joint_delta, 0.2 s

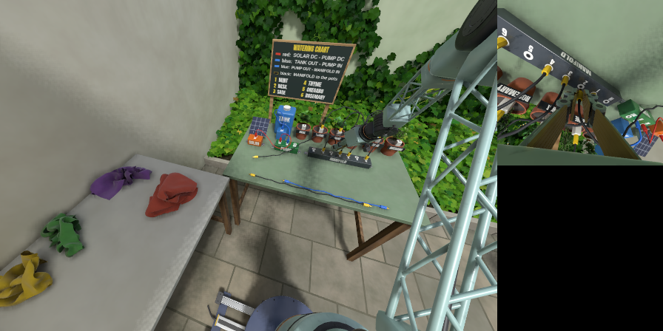R joints 9 51 98 77 21 -111, 991 -39 96, 47 27 -84, -51 86 0, 14. Torso joints 152. Base. Camera 56 235 782, 65 22 -73, 31 -95 0

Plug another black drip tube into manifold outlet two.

R500502499504500496486 B500500500
